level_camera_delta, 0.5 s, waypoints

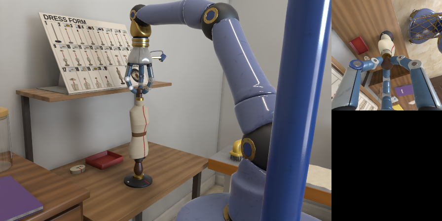R -87 138 963, 0 100 0, 0 0 -100, 21, tips 0 -18 145, 16 8 145, -16 8 145. Base. Camera 492, 1 21 98, 100 -4 0

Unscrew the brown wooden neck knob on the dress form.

R500499500501521500504t500497500i502501500m498501500 B500500500
